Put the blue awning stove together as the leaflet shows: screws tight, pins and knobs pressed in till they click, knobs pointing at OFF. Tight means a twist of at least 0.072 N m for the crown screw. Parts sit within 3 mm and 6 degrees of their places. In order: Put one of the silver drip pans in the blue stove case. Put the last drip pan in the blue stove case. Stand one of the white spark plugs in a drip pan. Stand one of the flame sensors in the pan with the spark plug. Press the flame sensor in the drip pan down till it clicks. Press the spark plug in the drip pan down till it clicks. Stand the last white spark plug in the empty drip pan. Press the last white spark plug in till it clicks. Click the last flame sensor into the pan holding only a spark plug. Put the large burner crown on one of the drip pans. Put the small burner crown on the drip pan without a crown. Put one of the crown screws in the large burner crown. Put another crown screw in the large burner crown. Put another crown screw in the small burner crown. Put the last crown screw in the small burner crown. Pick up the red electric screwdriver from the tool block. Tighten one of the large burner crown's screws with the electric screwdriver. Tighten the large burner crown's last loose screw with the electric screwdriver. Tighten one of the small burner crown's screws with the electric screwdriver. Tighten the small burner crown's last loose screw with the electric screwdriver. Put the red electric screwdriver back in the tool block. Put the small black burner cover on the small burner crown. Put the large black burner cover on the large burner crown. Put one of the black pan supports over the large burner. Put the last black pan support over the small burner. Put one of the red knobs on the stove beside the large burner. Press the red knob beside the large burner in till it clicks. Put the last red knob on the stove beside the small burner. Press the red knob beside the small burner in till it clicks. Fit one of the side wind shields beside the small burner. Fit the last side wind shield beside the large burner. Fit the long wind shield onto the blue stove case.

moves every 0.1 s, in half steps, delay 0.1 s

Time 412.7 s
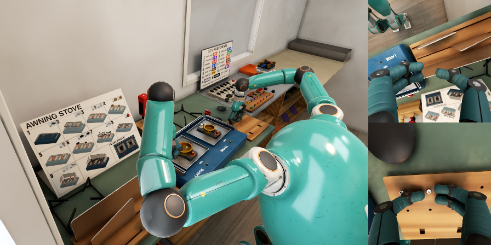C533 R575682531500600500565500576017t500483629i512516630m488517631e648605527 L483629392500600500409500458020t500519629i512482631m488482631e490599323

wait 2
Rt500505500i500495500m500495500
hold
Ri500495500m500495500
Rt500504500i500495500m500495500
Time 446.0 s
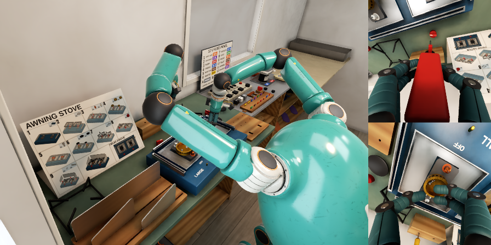C533 R536656488492599512488511401013t500484630i512515630m488514631e607580511 L481621480483595526416499446035t500526645i512473646m488473646e482582394

L582492430500530498500e492492438
L582492430498530498500e496490444
L580492430498530500500e498492450
L578492432500528500500e500496454
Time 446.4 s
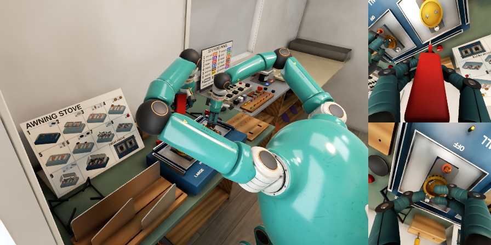C533 R536656488492599512488511401013t500484630i512515630m488514631e607580511 L499620465489595529406499467035t500526645i512473646m488473646e479581380

L572492438500526498500e502496462
L558494450498522498500e502496472
L540494468498514498500
L518498486
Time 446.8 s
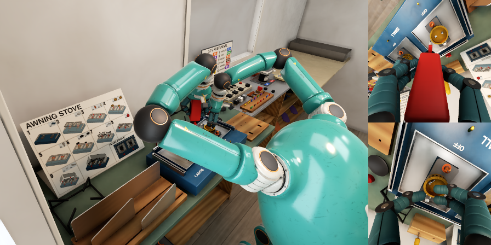C533 R536656488492599512488511401013t500484630i512515630m488514631e607580511 L513619452494595531401499484035t500526645i512473646m488473646e480580371

L504498496
hold
L500498500500502500500
hold
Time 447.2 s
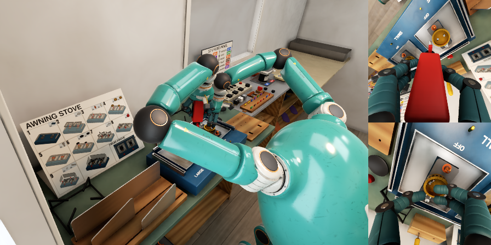C533 R536656488492599512488511401013t500484630i512515630m488514631e607580511 L514619451495595530401500485035t500526645i512473646m488473646e480580370

hold
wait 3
L502500500
hold
hold
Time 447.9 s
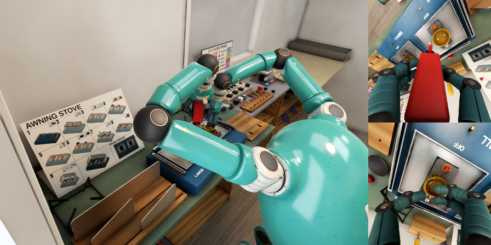C533 R536656488492599512488511401013t500484630i512515630m488514631e607580511 L515619451495595530401500486035t500526645i512473646m488473646e480580370

L500498500
L498498500
L488504496
L472510490
L466514486
L468512488
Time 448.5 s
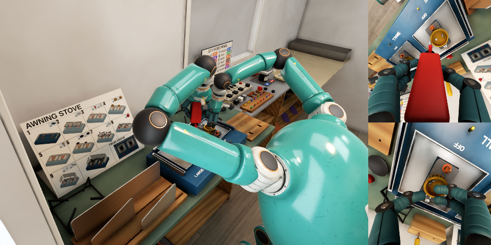C533 R536656488492599512488511401013t500484630i512515630m488514631e607580511 L512620450495595530401500486035t500526645i512473646m488473646e479581368

L480506492t500465483i500530488m500530488
hold
L500498500
hold
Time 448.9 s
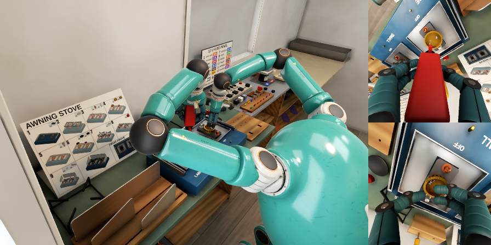C533 R536656488492599512488511401013t500484630i512515630m488514631e607580511 L507622449495595530401500486035t500526645i512473646m488473646e478583364

hold
L498484508500502500500
L496474516500504500500
L496492518500504500500
L498516516500504500500
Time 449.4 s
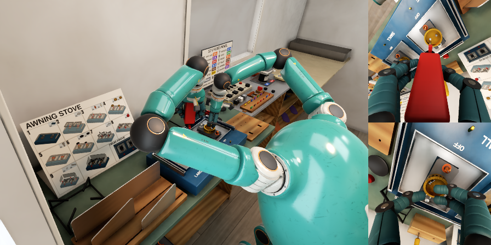C533 R536656488492599512488511401013t500484630i512515630m488514631e607580511 L506620450496595530401500487035t500526645i512473646m488473646e478583366

L498518508
L500506502
hold
hold
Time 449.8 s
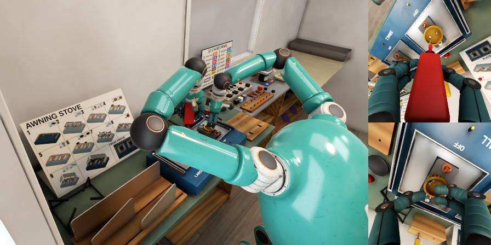C533 R536656488492599512488511401013t500484630i512515630m488514631e607580511 L506622453496595530401500489035t500526645i512473646m488473646e478583368

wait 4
L500498498
hold
hold
hold
L502506492
L504514486
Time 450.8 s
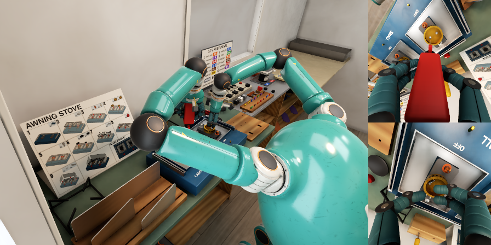C533 R536656488492599512488511401013t500484630i512515630m488514631e607580511 L506622452496595531401500489035t500526645i512473646m488473646e478583368

L504516488
L502512494
L500508500
L500508504
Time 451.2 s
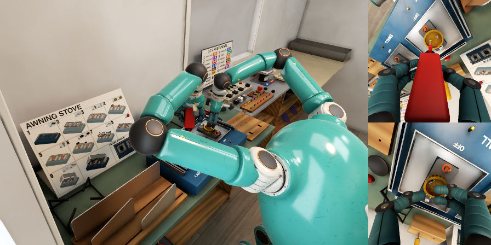C533 R536656488492599512488511401013t500484630i512515630m488514631e607580511 L507626450496595531401500489035t500526645i512473646m488473646e478585365

hold
L500502500
L500502502
L500502504
